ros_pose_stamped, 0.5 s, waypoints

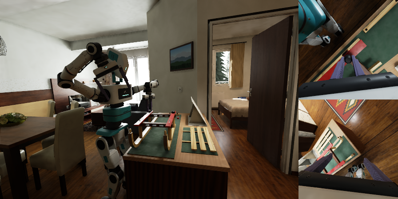R 407 -435 445, 26 32 -91, -60 -69 -42, 128. L 316 155 201, 0 0 -100, 45 89 -1, 30. Base. Camera 900 -1071 504, -42 90 -14, 91 42 -5
right_pose: {position: {x: 0.4075, y: -0.4351, z: 0.4452}, orientation: {x: -0.916, y: 0.340, z: -0.069, w: 0.202}}
right_gripper: {position: 0.1280}
left_pose: {position: {x: 0.3162, y: 0.1547, z: 0.2013}, orientation: {x: -0.230, y: -0.973, z: 0.003, w: 0.001}}
left_gripper: {position: 0.0297}
base: {forward: 0.0000, left: 0.0000, turn_left: 0.000}

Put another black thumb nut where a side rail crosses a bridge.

right_pose: {position: {x: 0.4075, y: -0.4350, z: 0.4453}, orientation: {x: -0.915, y: 0.344, z: -0.070, w: 0.201}}
left_pose: {position: {x: 0.3161, y: 0.1560, z: 0.1983}, orientation: {x: -0.504, y: -0.863, z: 0.003, w: 0.001}}
left_gripper: {position: 0.0000}
